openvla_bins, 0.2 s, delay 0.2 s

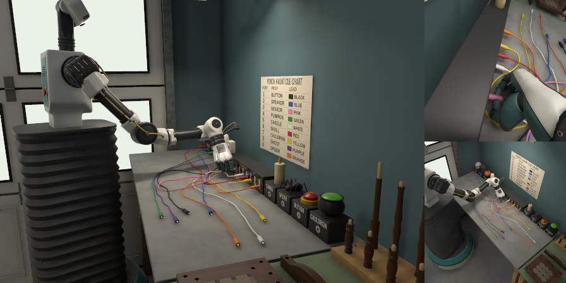R 86 139 1419, 28 89 36, 13 34 -93, 0, tips 15 37 104, 19 56 108, 7 45 63, -10 43 56, -22 42 51. Base. Camera 419, -2 -98 -19

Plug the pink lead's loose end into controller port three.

130 126 128 128 129 128 0 128 128 128 128 128 128 128 128 128 128 128 128 128 128 128 128 128 128
